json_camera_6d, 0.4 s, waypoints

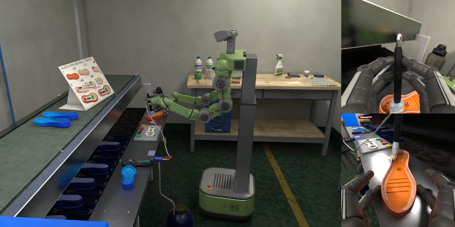R -94 -8 2564, -55 58 -60, -81 -19 56, 103, tips 18 -57 146, 18 62 147, -18 47 147, -18 -44 147. L -176 -116 2422, -56 -16 82, 81 -33 49, 9, tips 18 12 145, 18 -13 145, -18 -14 146, -18 13 146. Base. Camera 869, -1 -94 -33
{"right": {"position": [-0.094, -0.008, 2.564], "rotation": [-0.214, -0.791, -0.573, -0.808, -0.187, 0.558], "gripper": 0.103, "thumb": [0.018, -0.057, 0.146], "index": [0.018, 0.062, 0.147], "middle": [-0.018, 0.047, 0.147], "ring": [-0.018, -0.044, 0.147]}, "left": {"position": [-0.176, -0.116, 2.422], "rotation": [-0.191, -0.932, -0.307, 0.809, -0.326, 0.488], "gripper": 0.009, "thumb": [0.018, 0.012, 0.145], "index": [0.018, -0.013, 0.145], "middle": [-0.018, -0.014, 0.146], "ring": [-0.018, 0.013, 0.146]}, "base": [0.000, 0.000, 0.000]}

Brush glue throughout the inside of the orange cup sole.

{"right": {"position": [-0.094, -0.008, 2.564], "rotation": [-0.213, -0.790, -0.574, -0.808, -0.188, 0.559], "gripper": 0.103, "thumb": [0.018, -0.057, 0.146], "index": [0.018, 0.062, 0.147], "middle": [-0.018, 0.045, 0.147], "ring": [-0.018, -0.042, 0.147]}, "left": {"position": [-0.157, -0.121, 2.438], "rotation": [-0.234, -0.908, -0.348, 0.803, -0.383, 0.458], "gripper": 0.000, "thumb": [0.018, -0.010, 0.133], "index": [0.018, 0.021, 0.125], "middle": [-0.018, 0.019, 0.127], "ring": [-0.018, -0.019, 0.127]}, "base": [0.000, 0.000, -0.001]}
